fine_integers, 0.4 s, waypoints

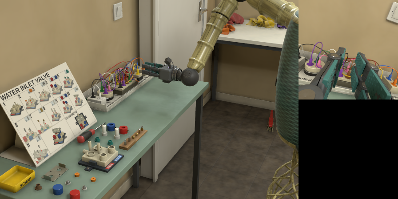R 861 -244 163, 100 -7 1, -7 -100 0, 23. Base. Camera -23 1583 906, 39 -82 -41, -90 -43 0
86091,-24398,16302,21704,-753,22027,2301,0,0,0

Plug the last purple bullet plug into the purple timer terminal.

done
